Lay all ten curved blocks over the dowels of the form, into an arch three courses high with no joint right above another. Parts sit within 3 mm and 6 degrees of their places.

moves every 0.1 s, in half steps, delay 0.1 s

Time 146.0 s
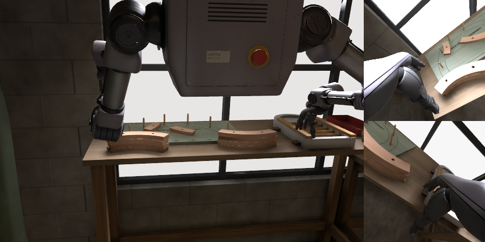C517 R642600552500600500486500599096t515488623i526605624m505606625r484606622l460602603e655539448 L428563544500600500514500401096t515512623i526395624m505394625r484394622l460398603e444569462

hold
R500494500 L500494500
R500480500e502480500 L500480500e500482502
R500464500e500464500 L500462500e500464500
R500454500e500454500 L500452502e500454500
R500454500e500454500 L500456500e500456500
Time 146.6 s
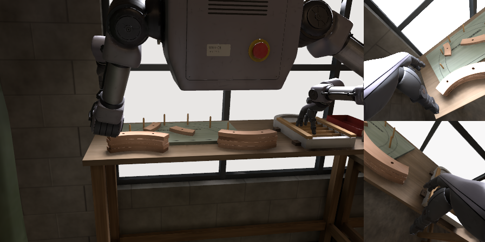C517 R642594552500600500486500599096t515488623i526605624m505606625r484606622l460602603e656534448 L428557544500600500514500401096t515512623i526395624m505394625r484394622l460398603e443565463

R500464500e496466499 L500466500e501460496
R500482500e494484499 L500482500e501478496
hold
hold
hold
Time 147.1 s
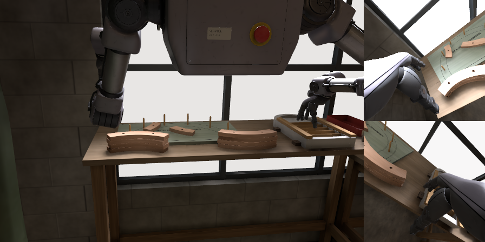C517 R642589552500600500486500599096t515488623i526605624m505606625r484606622l460602603e655527448 L428551544500600500514500401096t515512623i526395624m505394625r484394622l460398603e444557462

hold
R484500503t500501500i500499500m500499500r500499500l500499500
R465502509t500504501i500496501m500495500r500496500l501497502
R438506516500502500500t500507501i499493501m500492500r501492500l501495503
R416506520500504500500t500509501i499491501m500490500r501490500l502493504
R395508526500504500500t500511500i499490500m500490500r501490500l502493503
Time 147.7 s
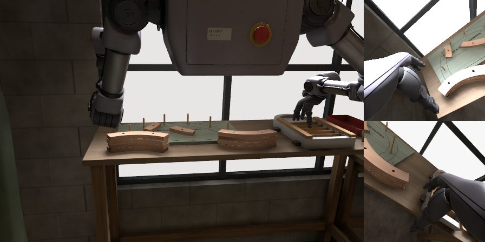C517 R635589554500600500487500599094t515492624i525601625m505601625r484602622l461599605e649536449 L428551544500600500514500401096t515512623i526395624m505394625r484394622l460398603e444557462

R383508529500504500500t500505500i500495500m500495500r500495500l501496502
R381510529t500504500i500497500m500495500r500495500
R383510529500504498500t500503500i500501500m500499500r500496500l501497501
R382514531t500512500i500496500m500498500l501496501
R381518529500504500500t500501500i500500499r500499500l500501500
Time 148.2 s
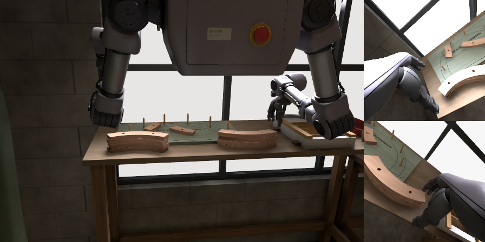C517 R606591561500600500490500600074t515502624i525592626m505591625r485590622l463592608e613562458 L428551544500600500514500401096t515512623i526395624m505394625r484394622l460398603e444557462

R393524525t500499500i500497500m500498500l500499500
R410530521500502500500i500499500l500498501
R442536515l500498501
R475534507
R496522501
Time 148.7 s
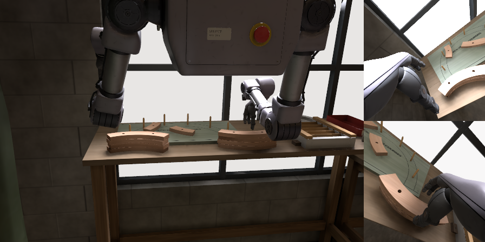C517 R581598568500600500493500600070t515505624i524589626m505590625r485589622l463589609e582567465 L427551544500600500514500401096t515512623i526395624m505394625r484394622l460398603e444557462

hold
hold
R500498500
hold
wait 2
R500516502t500503500i500497500m500497500r500497500l501497500
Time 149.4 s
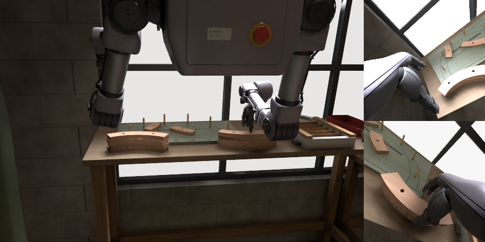C517 R580601568500600500493500600070t515505624i524589625m505590625r485589622l463589609e581567464 L428551544500600500514500401096t515512623i526395624m505394625r484394622l460398603e444557462

R498530502t500507500i499493500m500493500r501493500l501494500
R498538502500502500500t500510500i499491500m500490500r501490500l502491500
R500534500t500511500i499490500m500489500r501489500l502491500
R500522500t500503500i500498500m500499500r500495500l501496500
Rt501516498i499492499m500496499r500495500l501496500
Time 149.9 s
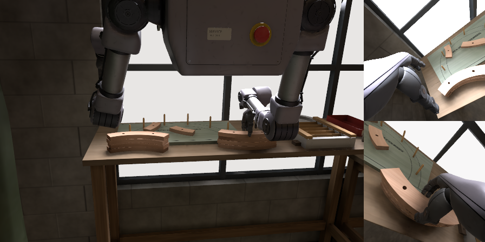C517 R580607568500600500493500600050t515514624i523579626m505579625r486579622l465579609e580567464 L428551544500600500514500401096t515512623i526395624m505394625r484394622l460398603e444557462

Rt502531492i499484497m500493498r500496499
Rt503541486i498478495m500488497r500494499
Rm500490498r501493499l500499500
Rt504539486i498475494m500487497l501497500
Rt503536488i498477495m500488498l501496500
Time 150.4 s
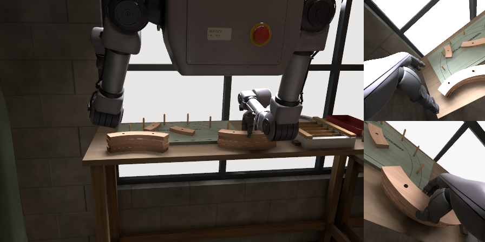C517 R580609568500600500493500600044t515519624i523578625m505577625r486578622l466575609e580567464 L428551544500600500514500401096t515512623i526395624m505394625r484394622l460398603e444557462

Rt503531491i498480496m500490498r500494499
R500498500t502525494i499484498m500492499
R500486500t502518496i499488498m500494499r500497499
R500468500t501515497i499490498m500495499
R500446500t501512498i499492499m500496499
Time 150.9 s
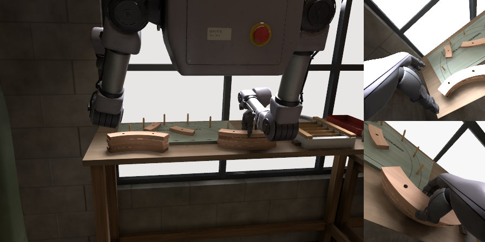C517 R580607568500600500493500600045t515518624i523578626m505577625r486578622l467571609e580567464 L428551544500600500514500401096t515512623i526395624m505394625r484394622l460398603e444557462

R500432502t501513498i499491499
R500438502t501520496i499488498m500495499r500497500
R500456502t502526494i499485497m500493498
R500478500t502527493r500496500
hold
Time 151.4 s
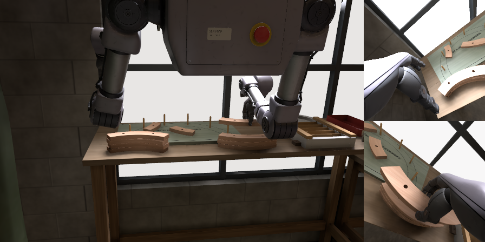C517 R580593568500600500493500600044t515517624i523577625m505576625r486578622l467571609e580566466 L428551544500600500514500401096t515512623i526395624m505394625r484394622l460398603e444557462

hold
Rr500495499
Rt502525494 B500500501
B504497507
Rt502524495i499486498m500494499r500496499 B510493520
B518488535
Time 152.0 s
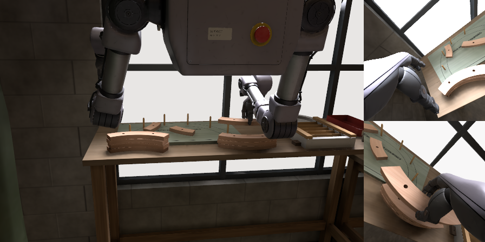C517 R578593570500600500492500600044t515517624i523577625m505576625r486578622l467571609e580566467 L426551543500600500515500401096t515512623i526395624m505394625r484394622l460398603e444557462

Rt502523495i499487498 B525483548
Rt502522496r500497500 B531479559
Rt502521496i499488498 B535477569
Rm500495499 B538476574
B539475575
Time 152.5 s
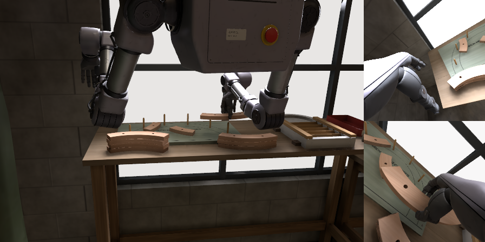C517 R555593594500600500472500596045t515517624i523577626m505576625r486578622l467571609e578566491 L411551537500600500535500406096t515512623i526395624m505394625r484394622l460398603e444557461

B540475575
B537476571
B534479565
B528482554
R500500498 B522485543
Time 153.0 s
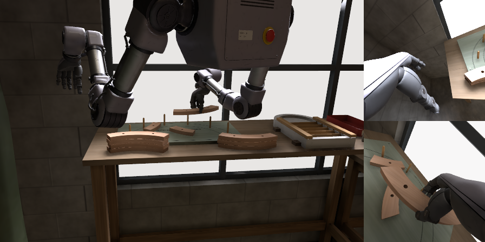C517 R519593617500600500448500586045t515517624i523577626m505576625r486578622l467571609e567566524 L394551526500600500558500418096t515512623i526395624m505394625r484394622l460398603e446557460

B514490529
B507495515
hold
hold
hold
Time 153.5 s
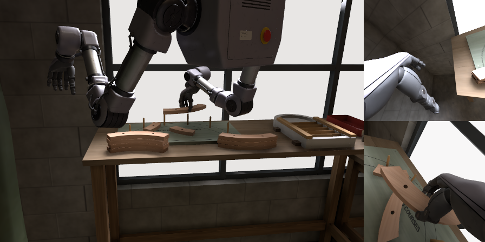C517 R507593621500600500442500582045t515517624i523577626m505576625r486578622l467571609e561566535 L390551521500600500564500423096t515512623i526395624m505394625r484394622l460398603e447557460

hold
R512498500500488500500
R526500499500474500500
R549500501500454500500
R565498500500436500500
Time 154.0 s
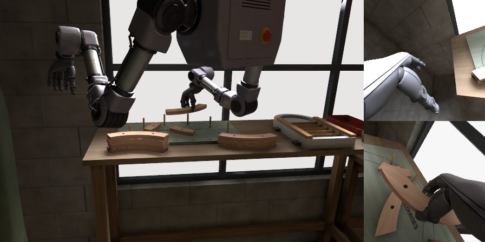C517 R511593621500600500432500574045t515517624i523577626m505576625r486578622l467571609e566566536 L390551521500600500564500423096t515512623i526395624m505394625r484394622l460398603e447557460

R581496499500422500500
R587498497500416502500
R589498497498414502500
R591498497498412500500
R589498499498412500500
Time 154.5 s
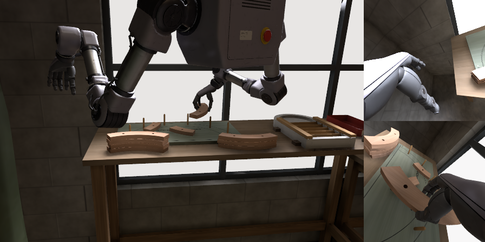C517 R532593620501600501401500511045t515517624i523577626m505576625r486578622l467571609e600556553 L390551521500600500564500423096t515512623i526395624m505394625r484394622l460398603e447557460

R589502499498412500500
R583510498498420502500
R575520498498426500500
R551530498498450500500
R524534499498474500500
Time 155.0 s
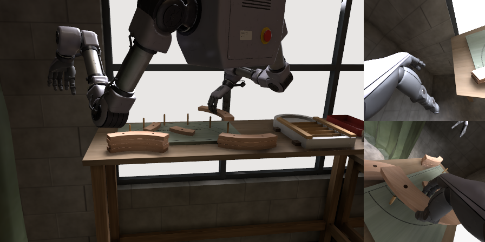C517 R553596619500600500418500443045t515517624i523577626m505576625r486578622l467571609e609544565 L390551521500600500564500423096t515512623i526395624m505394625r484394622l460398603e447557460

R508524498
R502508500
Rt503521496m500494498
hold
hold
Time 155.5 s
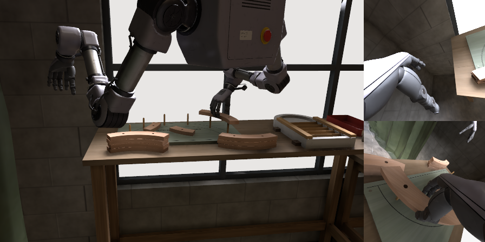C517 R555600619500600500422499438045t516517624i523577626m505576625r486578622l467571609e606546565 L390551521500600500564500423096t515512623i526395624m505394625r484394622l460398603e447557460

hold
Rt502523495i499487498r500496500
hold
hold
R498502500500498500500r500496499
R496504501502496500500
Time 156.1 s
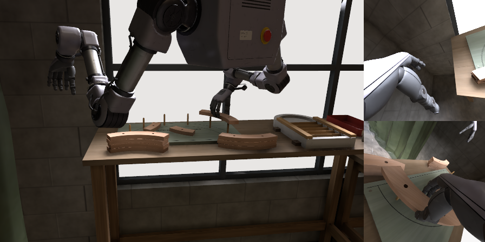C517 R555600619500600500422500438045t516517624i523577626m505576625r487577622l467571609e606546565 L390551521500600500564500423096t515512623i526395624m505394625r484394622l460398603e447557460

R496506501502496500500
R498508500
R500510502
R500512500
R500512500
